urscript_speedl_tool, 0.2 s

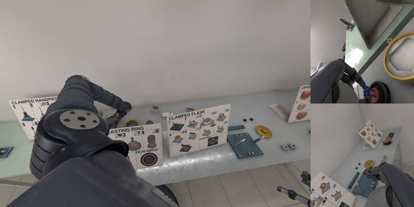R 441 425 41, -27 55 79, 95 2 31, 96, tips 15 -12 123, 21 106 124, 4 106 125, -13 107 122, -28 104 102. L -321 733 396, -12 94 -33, 97 18 15, 12, tips 15 -28 124, 15 -66 125, 6 -46 62, -10 -42 56, -22 -42 51. Base. Head 41 49. Camera 786, 0 75 66, 100 0 0

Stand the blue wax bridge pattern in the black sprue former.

speedl(in_tool([0.000, 0.000, 0.000, 0.00, 0.00, 0.00]), a=5) # right
rq_move(0) # right
set_thumb([0.000, 0.000, 0.000]) # right
set_index([0.000, 0.000, 0.000]) # right
set_middle([0.000, 0.000, 0.000]) # right
set_ring([0.000, 0.000, 0.000]) # right
set_little([0.000, 0.000, 0.000]) # right
speedl(in_tool([-0.002, 0.001, 0.010, 0.00, 0.00, 0.00]), a=5) # left
rq_move(255) # left
set_thumb([0.000, 0.000, 0.000]) # left
set_index([0.000, 0.000, 0.000]) # left
set_middle([0.000, 0.000, 0.000]) # left
set_ring([0.000, 0.000, 0.000]) # left
set_little([0.000, 0.000, 0.000]) # left
set_base([0.000, 0.000, 0.00])
set_head([0.00, 0.00])
